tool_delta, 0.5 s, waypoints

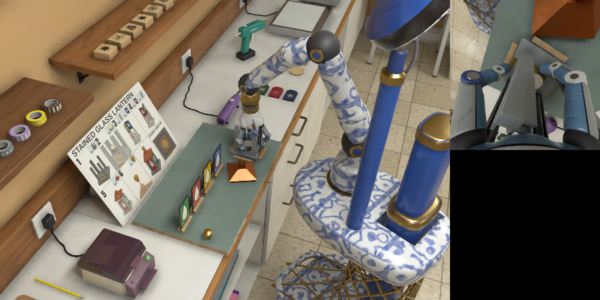R 105 1171 1397, 8 100 -3, -92 9 37, 57, tips 0 -36 146, 31 18 147, -31 18 146. Base. Camera 1230, 0 65 76, 100 0 0

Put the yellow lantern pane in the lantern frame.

R500496460500500500481t500507499i492496499m507496499 B500500500
